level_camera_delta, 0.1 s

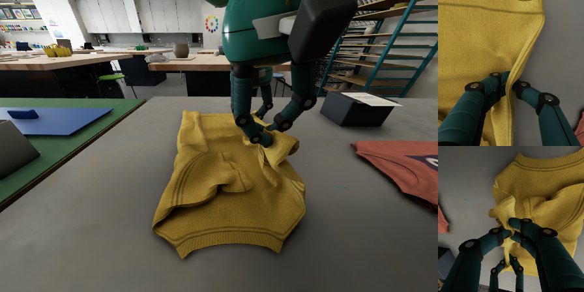R 67 99 176, 17 98 12, -98 18 -5, 0, tips 0 -9 145, 12 4 147, -12 4 147. L 89 165 351, 17 99 4, 99 -17 -1, 0, tips 0 6 146, 12 -5 147, -12 -6 147. Base. Head 0 35. Camera 199, 0 57 82, 100 0 0

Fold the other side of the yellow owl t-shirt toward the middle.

R492501499499505499500t500528483i500480488m500479488 L495497499500497491500t500471482i500524487m500522488 B500500500
